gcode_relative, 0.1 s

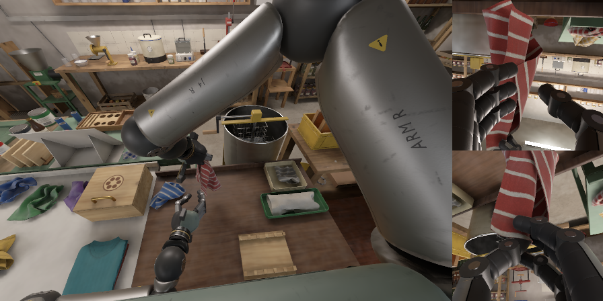R 511 41 354, 52 -22 -83, 37 93 -1, 0, tips 0 -7 145, 23 -5 144, 0 10 150, -23 -6 144. L 422 89 215, 93 -18 -32, 19 98 -1, 23, tips 0 21 144, 23 -19 146, 0 -20 146, -23 -20 146. Base. Camera 133 -7 779, 68 -8 -73, -11 -99 0

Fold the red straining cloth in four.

T2 G91 G1 X3.4 Y-2.9 Z-0.8 A0.0 B0.0 C0.9 S24.3
